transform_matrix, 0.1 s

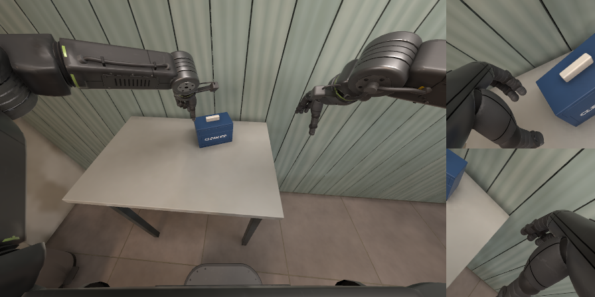R 482 -240 264, 0 0 -100, 100 0 0, 81, tips 13 -10 103, 18 89 104, 3 90 105, -11 90 102, -24 88 86. L 595 110 212, 0 0 -100, -95 -30 0, 50, tips 12 -8 104, 19 -70 106, 5 -70 105, -9 -34 55, -18 -33 50. Base. Camera 133 -1 527, 67 0 -74, -1 -100 0
right matrix: 0.000 1.000 -0.002 0.482 1.000 0.000 0.000 -0.240 0.000 -0.002 -1.000 0.264; gripper: 0.081; thumb: 0.013 -0.010 0.103; index: 0.018 0.089 0.104; middle: 0.003 0.090 0.105; ring: -0.011 0.090 0.102; little: -0.024 0.088 0.086
left matrix: 0.299 -0.954 0.003 0.595 -0.954 -0.299 0.005 0.110 -0.004 -0.004 -1.000 0.212; gripper: 0.050; thumb: 0.012 -0.008 0.104; index: 0.019 -0.070 0.106; middle: 0.005 -0.070 0.105; ring: -0.009 -0.034 0.055; little: -0.018 -0.033 0.050
base: 0.000 0.000 0.000

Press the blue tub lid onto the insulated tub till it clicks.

done
